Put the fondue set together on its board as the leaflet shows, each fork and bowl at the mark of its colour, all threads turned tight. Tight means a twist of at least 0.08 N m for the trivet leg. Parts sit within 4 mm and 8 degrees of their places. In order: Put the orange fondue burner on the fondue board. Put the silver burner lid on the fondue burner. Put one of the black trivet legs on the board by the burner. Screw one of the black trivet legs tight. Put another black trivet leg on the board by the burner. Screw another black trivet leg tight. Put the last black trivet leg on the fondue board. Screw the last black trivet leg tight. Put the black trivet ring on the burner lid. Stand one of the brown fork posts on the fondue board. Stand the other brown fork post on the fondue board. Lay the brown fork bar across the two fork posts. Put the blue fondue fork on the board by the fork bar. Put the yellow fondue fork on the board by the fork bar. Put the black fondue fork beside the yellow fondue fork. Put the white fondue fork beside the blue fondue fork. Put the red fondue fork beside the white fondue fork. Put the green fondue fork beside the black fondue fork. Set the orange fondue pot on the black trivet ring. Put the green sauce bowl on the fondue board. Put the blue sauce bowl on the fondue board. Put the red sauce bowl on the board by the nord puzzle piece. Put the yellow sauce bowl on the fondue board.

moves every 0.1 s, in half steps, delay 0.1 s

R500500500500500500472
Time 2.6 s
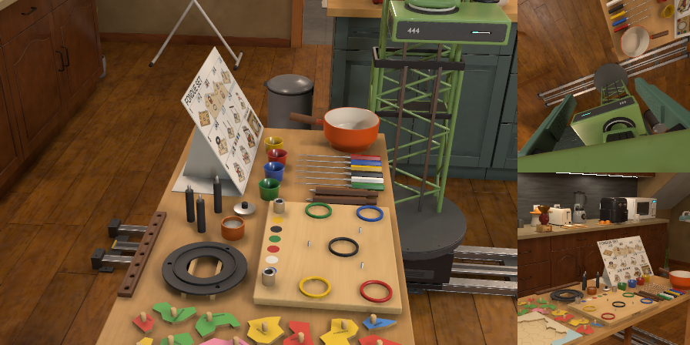C529 R617591693500600500402500520104e633439765

R500506493
R498514482500498500500
R490528460500494500500
R485544438500488500500
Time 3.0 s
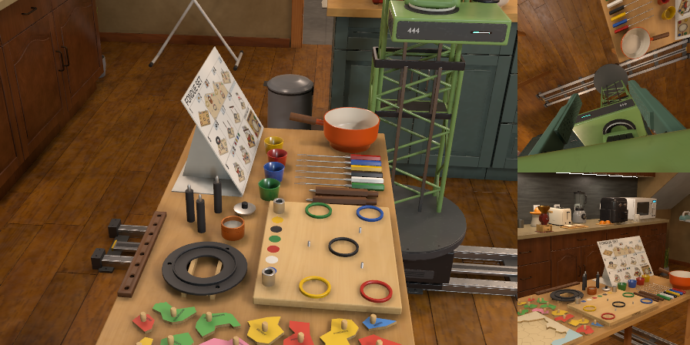C529 R617593690500600500402500519076e632439761

R483558420500482500500
R481564412500480500500
R479566410500478500500
R480568406498474499500
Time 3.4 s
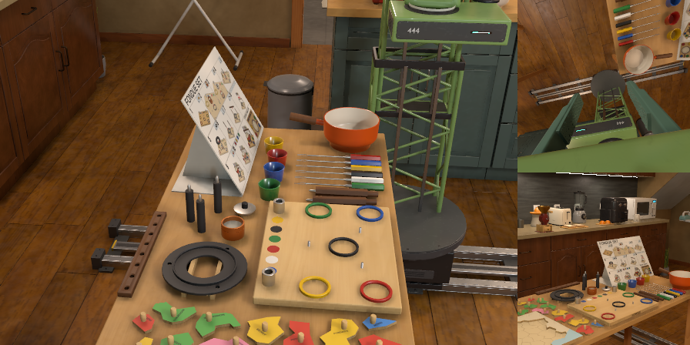C529 R613606673500600501400500506076e626443735

R479570403497472501500
R479572400499474502500
R479572403500476500500
R482564414498480499500
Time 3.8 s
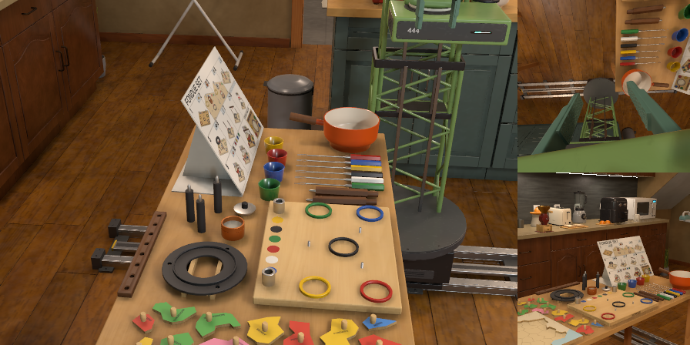C529 R608621652500600501401500486076e620453705

R484548433497486501500
R490530456497492501500
R494520472
R496508488
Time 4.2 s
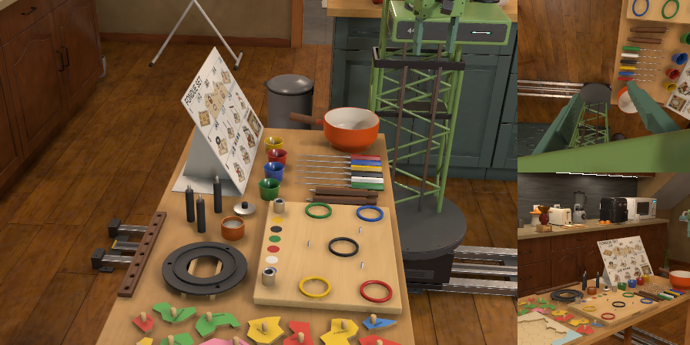C529 R605631638500600501403500476076e616463687

hold
R500500500500498500500
hold
hold
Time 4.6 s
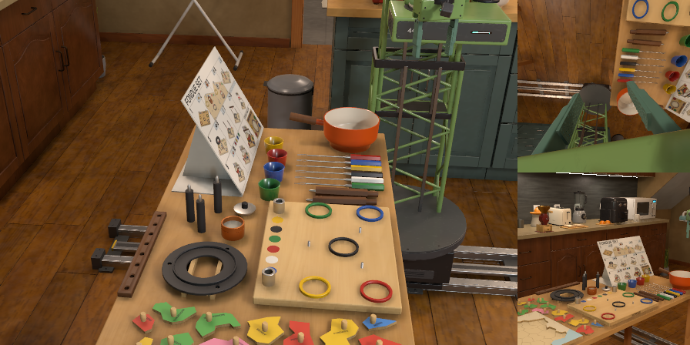C529 R605632638500600500403500476076e616464686

B500500499
B500498491
B500494476
B500490459
B500487445
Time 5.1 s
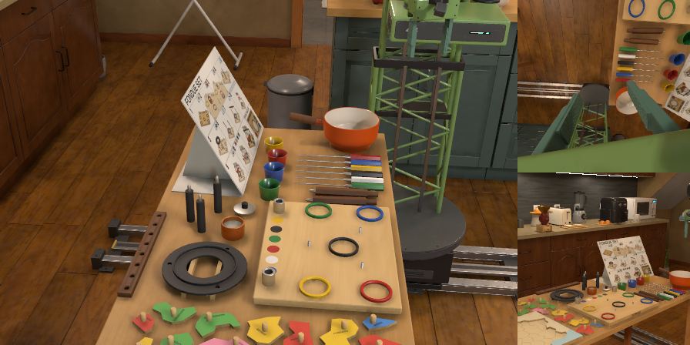C529 R599632639500600500402500479076e611464687

R500500500 B501485437
B502484433
B502485435
B503487442
